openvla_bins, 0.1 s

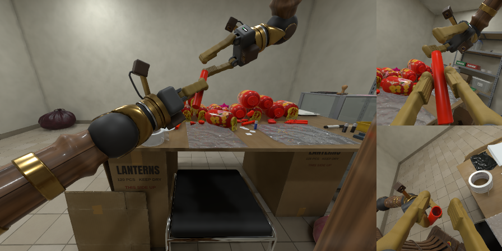R 51 -164 350, -90 43 6, 25 41 87, 30. L 23 -92 318, 68 -51 53, 49 -22 -84, 18. Head -46 18. Camera 240, 1 -95 -32

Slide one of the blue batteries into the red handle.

131 126 129 128 128 128 78 128 128 128 128 128 128 21 128 128
